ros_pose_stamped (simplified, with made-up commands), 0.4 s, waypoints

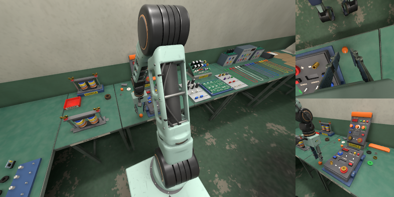R 437 -16 70, -1 0 -100, 3 100 0, 42. Base. Camera -5 105 682, 64 -26 -72, -37 -93 0
pose: {position: {x: 0.4374, y: -0.0160, z: 0.0697}, orientation: {x: -0.015, y: -1.000, z: 0.000, w: 0.005}}
gripper: {position: 0.0419}
base: {forward: 0.0000, left: 0.0000, turn_left: 0.000}

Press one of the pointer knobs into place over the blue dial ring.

pose: {position: {x: 0.4363, y: -0.0144, z: 0.0590}, orientation: {x: -0.016, y: -1.000, z: -0.002, w: 0.005}}
